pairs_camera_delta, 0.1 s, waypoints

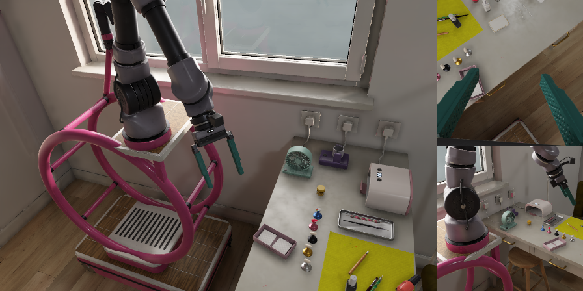R 16 82 860, 34 93 14, -89 36 -28, 80. Camera 1694, -8 -80 -59

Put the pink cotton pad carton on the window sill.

position x=+60 y=+37 z=+44 rotation rx=+2.2 ry=-5.3 rz=-4.4
